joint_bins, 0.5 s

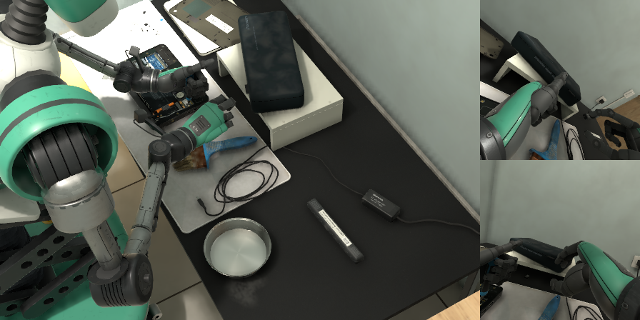R joints 29 23 -55 105 111 36 -69, 533 52 146, 57 48 -67, 79 -7 61, 32, tips 15 23 125, 24 70 125, 6 70 125, -10 40 66, -21 39 59. L joints 31 49 -49 89 38 30 88, 546 138 119, 29 -95 -10, -96 -29 3, 0, tips 67 -94 80, 23 -42 59, 5 -41 60, -12 -35 51, -29 -44 57. Torso joints 6. Camera 126 -988 1412, 24 56 -79, 88 -47 -6

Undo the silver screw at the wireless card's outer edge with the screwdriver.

128 128 128 128 128 128 128 84 128 128 128 128 128 128 128 128 128 128 128 128 128 128 128 75 61 207 141 172 102 32 0 128 128 128 128 128 128 128 128 128 128 128 128 128 128 128 128
